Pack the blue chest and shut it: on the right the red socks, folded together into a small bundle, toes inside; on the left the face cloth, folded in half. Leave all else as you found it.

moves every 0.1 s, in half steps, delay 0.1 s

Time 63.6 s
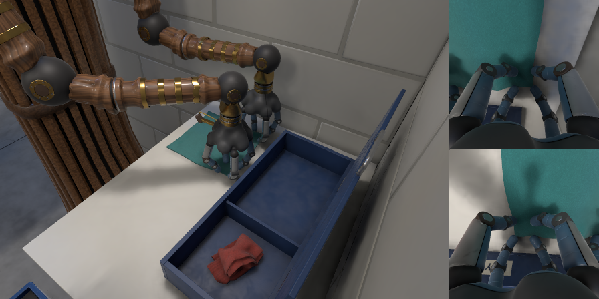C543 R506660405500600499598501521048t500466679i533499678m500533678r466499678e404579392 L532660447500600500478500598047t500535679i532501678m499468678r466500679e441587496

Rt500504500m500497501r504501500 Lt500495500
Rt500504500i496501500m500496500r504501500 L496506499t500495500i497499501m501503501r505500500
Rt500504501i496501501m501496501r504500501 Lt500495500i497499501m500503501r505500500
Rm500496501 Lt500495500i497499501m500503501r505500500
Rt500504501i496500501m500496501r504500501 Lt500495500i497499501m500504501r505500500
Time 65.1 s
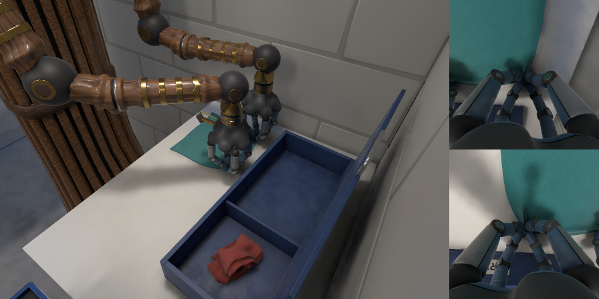C543 R507660406500600500598500521012t500485680i517500679m500517679r483500679e404579392 L532660446500600499478501598011t500515681i518500679m500484680r484500680e441587496

Rt500502499i498500499m500497499r502500499 Lt500479487i474501484m500528484r528500482
Rt500512495i487501492m500485492r514501492 Lt500473482i465501476m500537475r537501472
Rt500521489i475501483m500473483r527500483
R494506499t500526483i466500475m500464474r535500475 L494504499m500534476
R492490502497500497500 L492488502500500498500
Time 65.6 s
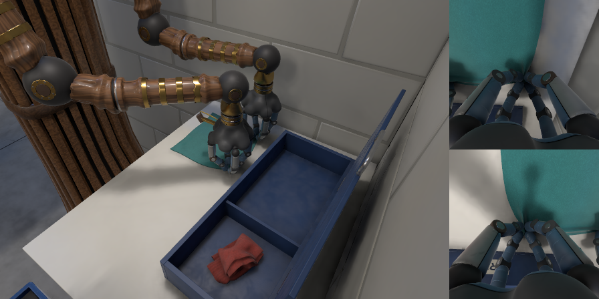C543 R507660406500600500598500521010t500486679i514500679m500515679r485500679e404579392 L532660446500600500478500598007t500513680i515500678m500487678r486499680e441587496

R490466502497500495500m500465475 L490466502497500497500
R489434505494500491500 L489432505494500491500
R485410506491500488500 L487410505491500488500
R482400504488500482500 L484400502489500482500
R482400500485502479500 L485398499487502479500
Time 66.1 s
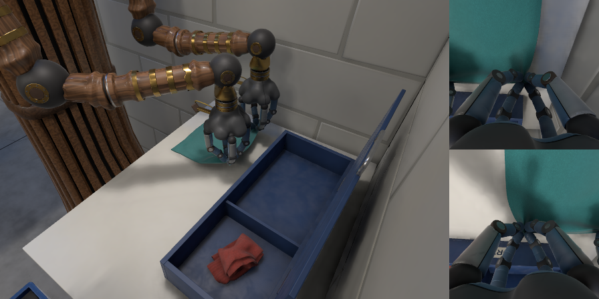C543 R505647407507600496597494522008t500487679i514500678m500514679r486500678e397582394 L531647447506600495479506597006t500513680i515500678m500487678r486499680e433588497

R479400499484504477500 L485398495486502477500
R479400497484504475500 L484400492484502475500e446496499
R480402494482504476500 L484404492484504475500e446496497
R480408494482502478500 L484408494486504477500e452494499
R483426496486502483500 L488426493489502480500
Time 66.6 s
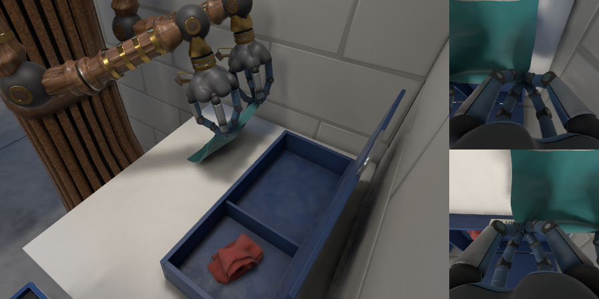C543 R501620406529594481595475521008t500487679i514500678m500514679r486500678e384586399 L528619445528594481484524596006t500513679i515500678m500487678r486499680e417587498

R489448496489502488500 L491448496490500486500
R496474499494502493500 L495474497
R498492500
L500498500
hold
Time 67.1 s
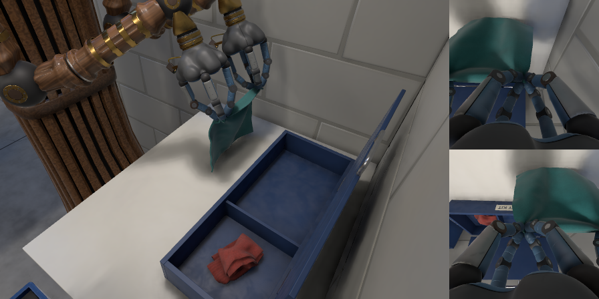C543 R499608405537589474592468522008t500487679i514500678m500514679r486500678e380586401 L526608444537589474487532594006t500513679i515500678m500487678r486499680e412586498

L496498501
hold
R496498501
R496498501 L496500501
hold
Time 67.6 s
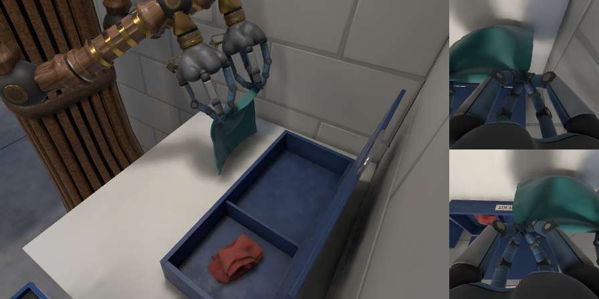C543 R499608405537589474592468522008t500487679i514500678m500514679r486500678e380586401 L526607444537589474488532594006t500513679i516500678m500487678r486499680e412586498

hold
hold
hold
hold
hold
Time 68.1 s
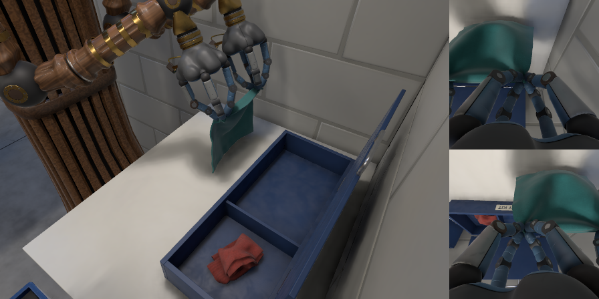C543 R499608405537589474592468522008t500487679i514500678m500514679r486500678e380586401 L526608444537589474488532594006t500513679i516500678m500487678r486499680e411586498

R503486487498500499500 L503486487500502498500
R510470473497502497500 L511470471499502496500
R516454457497502495500 L522454454497502495500
R523444443497502495500 L529444440494502493500
R530438435496504493500 L533438432494504493500
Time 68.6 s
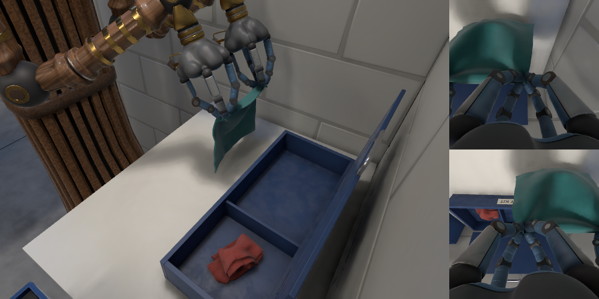C543 R501602400539588472591466522008t500487679i514500678m500514679r486500678e382586400 L529602438539588473489534594006t500513679i516500678m500487678r486499680e418587498

R533438432494504493500 L537436431496504493500
R539444433494502493500 L543442430496504493500
R548450433497502495500e556482458 L552450432495502495500
R558460433500502498500 L562460432498502500500
R568468430500502502500 L570470434501502504500
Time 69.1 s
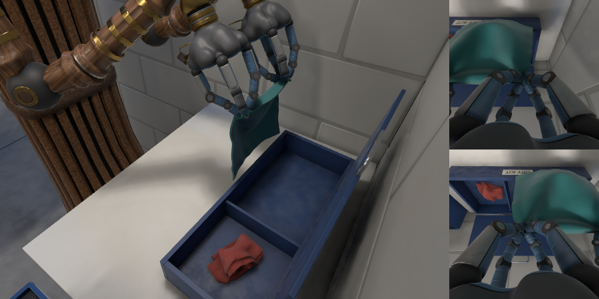C543 R513586381543584468590462521008t500487679i514500678m500514679r486500678e395582392 L541586419543585469494537593006t500513679i516500678m500487678r486499680e444586494

R575480437503500505500 L575480437501502504500
R578488438505500505500 L578488440501500504500
R576502441505500503500 L578502440503500505500
R573518443505500503500 L575518443503500505500e586456473
R564538450505498505500 L566538449503500505500
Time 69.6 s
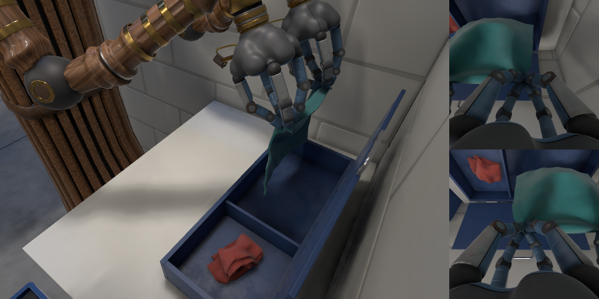C543 R534583363539587470592466519008t500487679i514500678m500514679r486500678e415572379 L563583401539588472492534594006t500513679i516500678m500487678r486499680e475577486

R555550456505498505500 L558552459503502505500
R540548468505500505500 L540548470503502505500
R524534480 L524534480
R508518492 L510518491
hold
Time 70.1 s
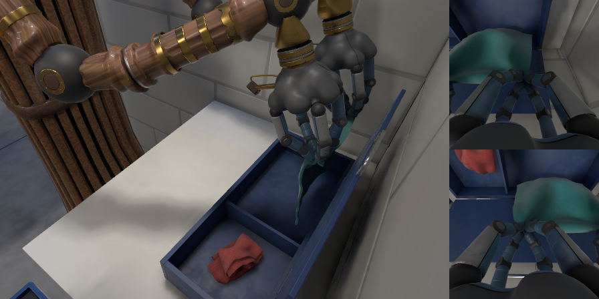C543 R548594352533591474594470518008t500487679i514500678m500514679r486500678e425564374 L577594390534591475491529595006t500513679i516500678m500487678r486499680e488569480

L495500503500500500500
L497498503500500500500
hold
hold
R500500498 L500500498
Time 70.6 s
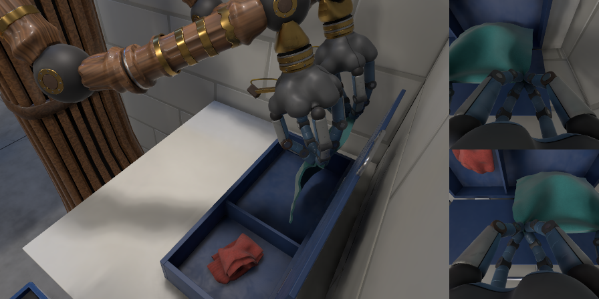C543 R548595352534590474594470518008t500487679i514500678m500514679r486500678e425564374 L577595390534591475491530595006t500513679i516500678m500487678r486499680e488569480

hold
R498498500 L498498500
hold
hold
hold
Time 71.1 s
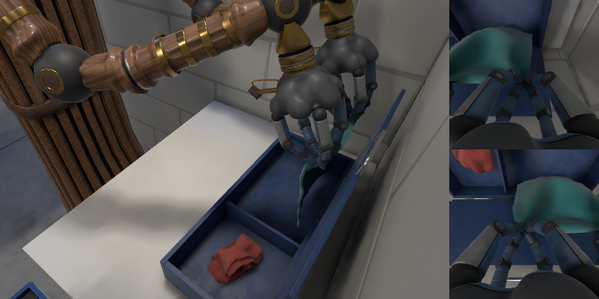C543 R549595352534590474594470518008t500487679i514500678m500514679r486500678e425564374 L578595390534591475491530595006t500513679i516500678m500487678r486499680e488569480

hold
hold
hold
hold
hold
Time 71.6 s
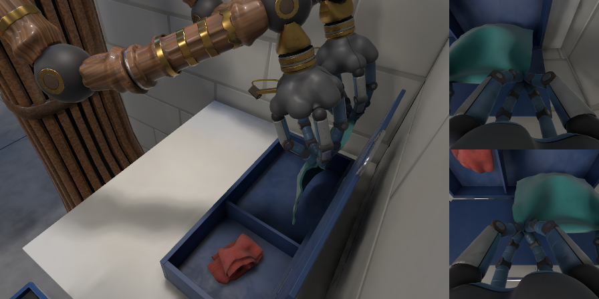C543 R549595352534590474594470518008t500487679i514500678m500514679r486500678e425564374 L578595390534591475491530595006t500513679i516500678m500487678r486499680e488569480

hold
hold
hold
hold
hold
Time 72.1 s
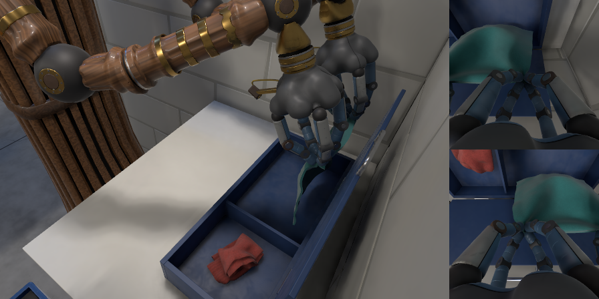C543 R549595352534590474594470518008t500487679i514500678m500514679r486500678e425564374 L578595390534591475491530595006t500513679i516500678m500487679r486499680e488569480

hold
R496516499 L496516501
R496538499500500502500 L496536501
R491554504 L491552504
R484560510 L484560510500500502500
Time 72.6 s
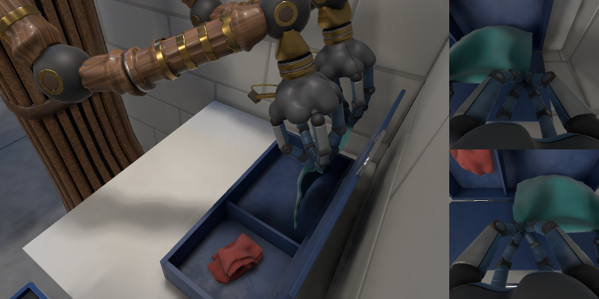C543 R549599352534591474594470518008t500487679i514500678m500514679r486500678e424565375 L578600390533591475491530595006t500513679i516500678m500487679r486499680e486570481

R473560517505500503500 L473560517503500505500
R466552522508500508500 L466552522506500507500
R461548528507500511500 L461548528508500508500
R458546529506500509500 L458546529509500510500
R456546529508500508500 L456544529509500510500
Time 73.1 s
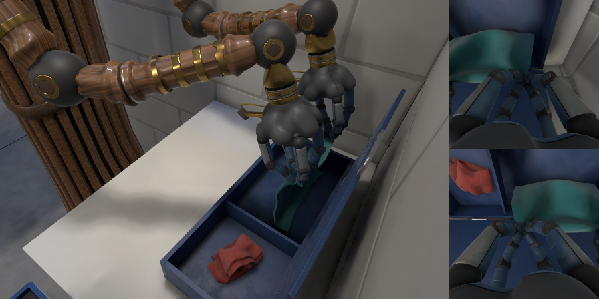C543 R542615357528593478595475517008t500487679i514500678m500514679r486500678e419569378 L571615395529593478489526596006t500513679i516500678m500487678r486499680e479574483

R456544529509500510500 L456544531508500508500
R456544531507500511500 L456544531509500510500
R459546528507500511500 L459546528509500510500
R466554522509500510500 L468554522507500511500
R479558513509500510500 L479558513506500509500
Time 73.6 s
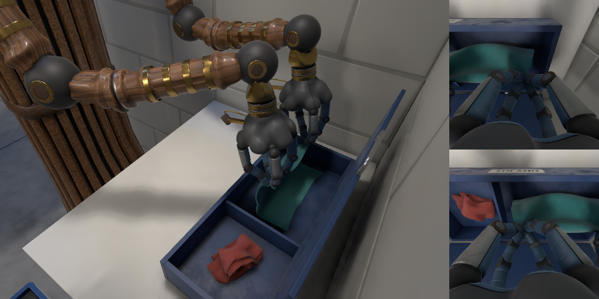C543 R530628366520597485597482516008t500487679i514500678m500514679r486500678e412574382 L559628404520597485487517598006t500513679i516500678m500487678r486499680e471578486

R498560499506500507500 L498558499506500507500
R517556486503500505500 L515556486505500505500
R524546480 L524546480
R526536479 L526536479
R525530477 L526530479
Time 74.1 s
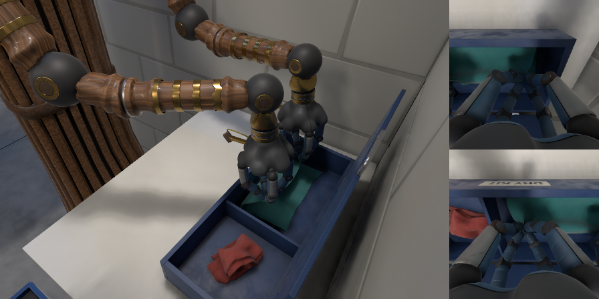C543 R531645365513599489598488515008t500487679i514500678m500514679r486500678e417571381 L560645403514599490486512598006t500513679i516500678m500487678r486499680e475576483

R525526477 L524526480
R522524480 L524524482
R521520483 L521520483
R512510489 L512512489
hold
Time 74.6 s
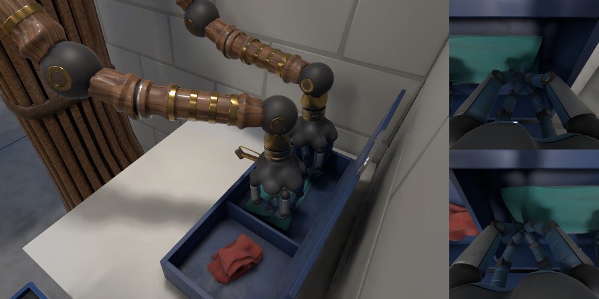C543 R539653360513599489598488515008t500487679i514500678m500514679r486500678e427564379 L567653398514599490486512598006t500513679i516500678m500487678r486499680e483571478

hold
hold
hold
L498498500
hold
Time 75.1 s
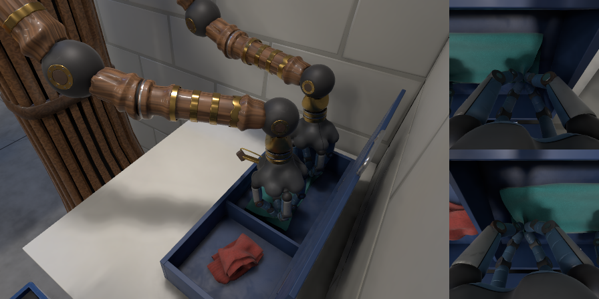C543 R539653359514598489598488515008t500487679i514500678m500514679r486500678e427564378 L568653397514598490486512598006t500513679i516500678m500487678r486499680e483571477

hold
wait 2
Rt500522485i470500478m500468477r530500478 Lt500477484i469500478m500531477r533501475
Rt500508492i486500488m500485487r515500488 Lt500491491i484500488m500515488r516501486
Rt500489499i509500498m500508498r491500498 Lt500513499i507500498m500491498r492501496
Rt500483500i520500501m500520501r480500501 Lt500519500i518500501m500479501r480501499
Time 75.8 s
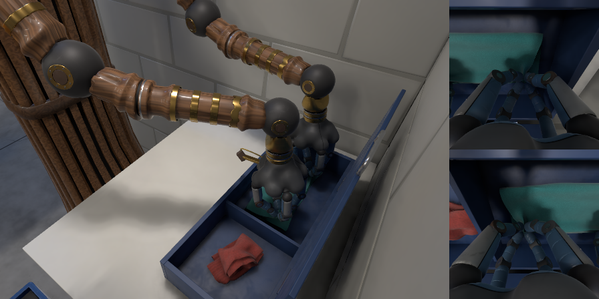C543 R539653359514598489598488515009t500486678i514500678m500514678r486500678e427564378 L568653397514598490486512598007t500513679i516500678m500487678r485499679e483571478

Rt500478502i522500503m500522502r478500502 Lt500522502i520500503m500477503r479500501
Rt500486502i516500503r484500503 Lt500513502i515500503
Rt500495501i506500501m500506501r494500501 Lt500505500i506500501m500494501r494500501
Lt500501500i501500500
R498490499i499500500m500499500r501500500 L498490500
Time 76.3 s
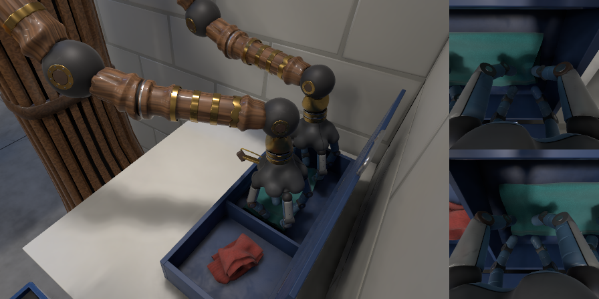C543 R539653359514598489598488515052t500464679i536500679m500536679r464500679e427564378 L568653397514598490486512598051t500535679i536500679m500464679r464500679e483571477

R498472499 L500472502i499500500r501500500
R495448497 L501448504m500501500
R494422499 L497422505
R491406504 L491406506t500499500e513496509
R486402510 L485400508
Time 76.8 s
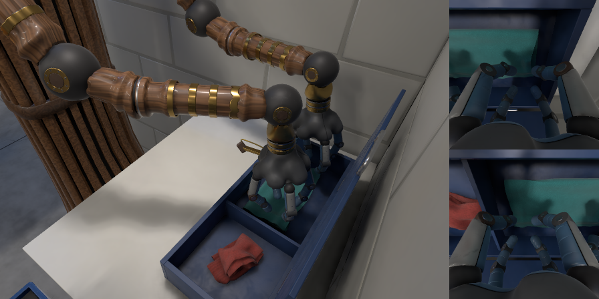C543 R539642359514598489598488515051t500465679i535500679m500535679r465500679e424565378 L568643398514598489486513598051t500535679i535500679m500465679r465500679e483571479

R484412512 L483410508500500502500
R486432512 L485430506
R490456509 L488454503
R495480505 L494478499
hold
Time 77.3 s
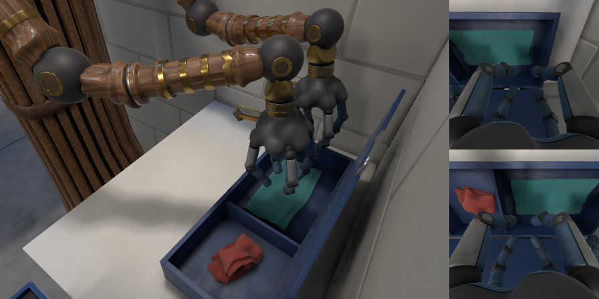C543 R536622361514598489598487515051t500465679i535500679m500535679r465500679e422567378 L565622400514598489486513598049t500534679i535500679m500465679r465500679e483572481

hold
L496498501
hold
R496496501
R496496501 L496496501
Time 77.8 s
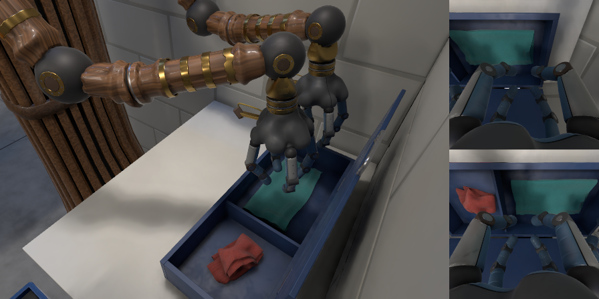C543 R536621362514598489598488515051t500465679i535500679m500535679r465500679e423567377 L565622400513599490486512598049t500534679i535500679m500465679r465500679e483572481

R496498501
hold
hold
R496482499496500493500t500503500i498500500m500498500r502500500 L482498512
R495462497491500488500t500506500i495500500m500495500r505500500 L468498528
R493442496485500481500t500506500i495500500r505500500 L452498549500500498500
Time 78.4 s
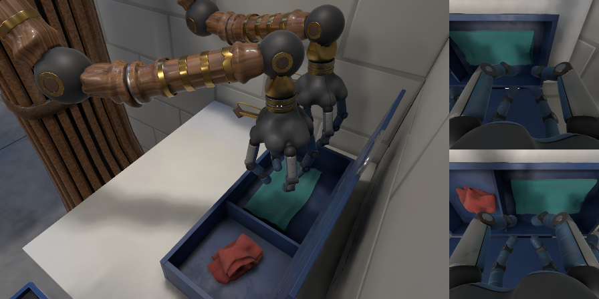C543 R536620362516598488598486515050t500466679i534500679m500535679r465500679e421568378 L564621401513599490486512598049t500534679i535500679m500465679r465500679e482572482

R495428495482500476500t500505500i495500500m500495500r505500500 L441496562
R494420493481500474500t500501500i498500500m500498500r502500500 L432498570500500498500
R494418491479500472500t500505497i493500497m500493497r507500497 L430500570
R497420488477500473500t500501500i498500500m500498500r502500500 L430502570
R503424487477500473500t500503499i496500499m500496499r504500499 L431502572500500500500
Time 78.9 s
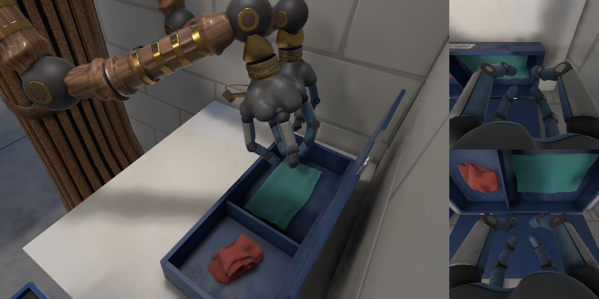C543 R536600360537589473593468519037t500473679i528500679m500529678r472500678e411574381 L548621417515598488487514598049t500534679i535500679m500465679r465500679e462582491

R508430484479502472500t500506498i492500497m500493497r507500497 L431502572
R514434480478502470500t500499501i501500501m500500501r499500501 L429500573502500500500
R518444479477500471500 L430500570
R522452478477500471500 L435500565502500500500
R525458475478500470500 L451500551
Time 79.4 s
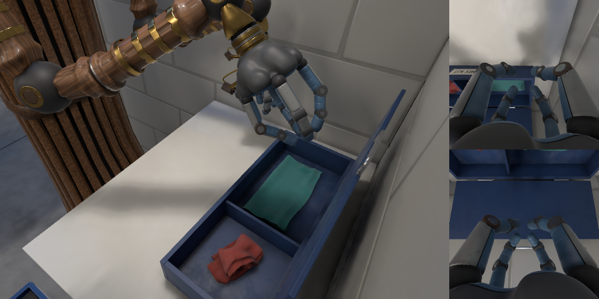C543 R540581355558569457582449527031t500475679i525500678m500525678r475500678e405577383 L530621437516598487487515598049t500534679i535500679m500465679r465500679e434587496

R528464473478500470500 L465502535
R532470472478500470500 L482502519
R535474473479500472500 L493500506
R528480479482500478500 L498498500500500500500
R519486485488500482500
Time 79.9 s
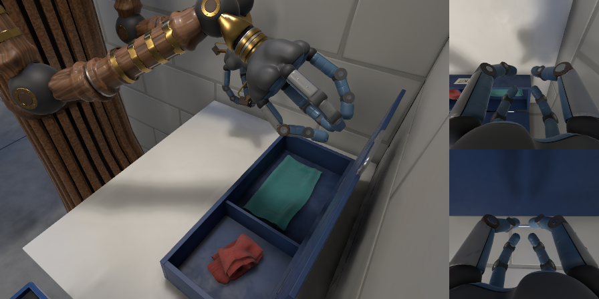C543 R549571347572543446567436538034t500473679i527500679m500526679r473500679e401579384 L522621445516598488487515598049t500534679i535500679m500465679r465500679e422587497

R506494492
R500496498
hold
hold
hold
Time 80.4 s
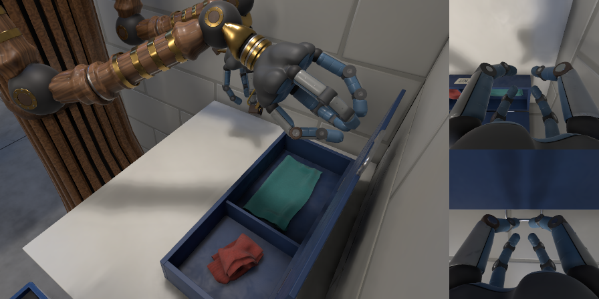C543 R552569345575534443562434542034t500473679i527500679m500526679r473500679e401579384 L522621445516598487487515598049t500534679i535500679m500465679r465500679e422587497

hold
L498500500
R498500499 L500500500
hold
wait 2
R508504492e509494486
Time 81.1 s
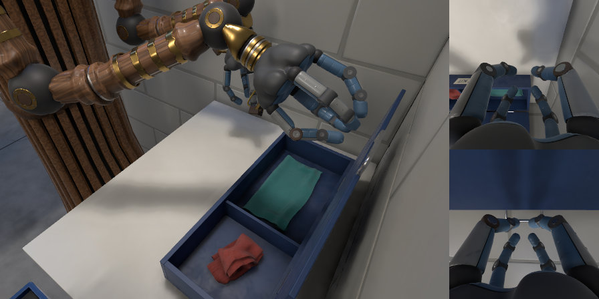C543 R552569345575534443562434542034t500473679i527500679m500526679r473500679e401579384 L522621445516598487487515598049t500534679i535500679m500465679r465500679e422587497

R521510483
R527512475
R530512478
R526510481
R521508485
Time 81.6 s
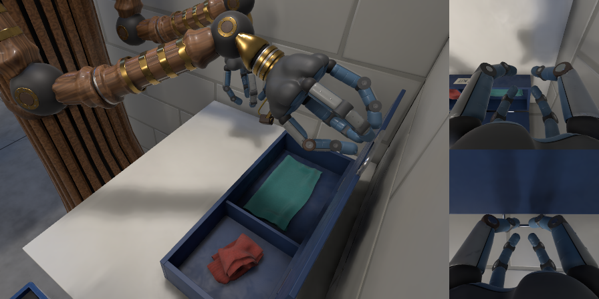C543 R558572340575534443562434542034t500473679i527500679m500526679r473500679e405577381 L522621445516598487487515598049t500534679i535500679m500465679r465500679e422587497

R517506484 L496498501
R515506484
R508504490t500499500
hold
hold
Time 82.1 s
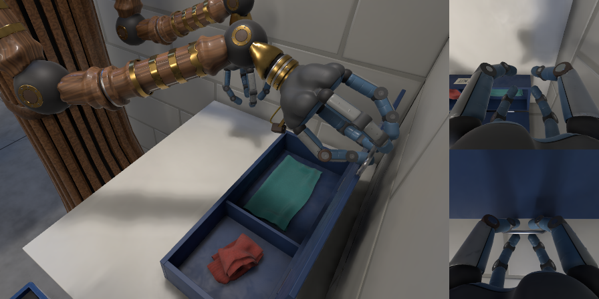C543 R563574337575534443562434542033t500474679i524501678m500526679r473500679e409574378 L522621445516598487487515598049t500534679i535500679m500465679r465500679e422587497

Rt500502500i499498501m500497500r503500500
Rt500504500i497499501m500495500r505500500
Rt500505500i497499501m500495500r506500500
R498502499t500505500i496499500m500494499r506500499
Rt500505500i496498500m500494499r506500499
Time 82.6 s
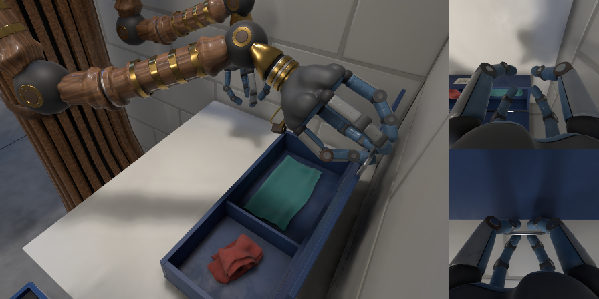C543 R564574336575534444562434542024t500478679i521502679m500522679r478500679e409574378 L522621445516598487487515598049t500534679i535500679m500465679r465500679e422587497

Rt500505500i496498500m500495500r505500500
Rt500505500i496499500m500496500r504500500
Rt500505500i496500500m500495500r505500500
Rt500505500i496500500m500495500r505500500
Rt500505500i495500500m500500499r501500500
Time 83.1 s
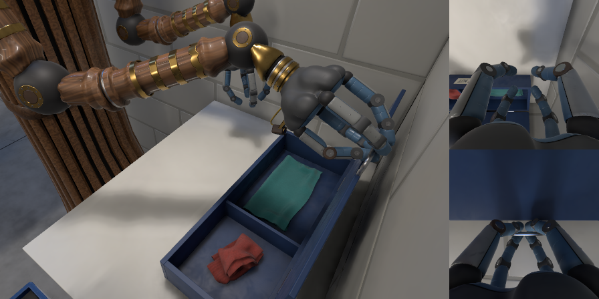C543 R564575336575534443562434542011t500486679i515500679m500516679r484500679e409574378 L522621445516598487487515598049t500534679i535500679m500465679r465500679e422587497

Rt500500499i495500500m500501499
Rt500499499i495500500
Ri494500499
Rt500505498i493500496m500494497r508500496
Rt500514493i481500487m500481489r521500488
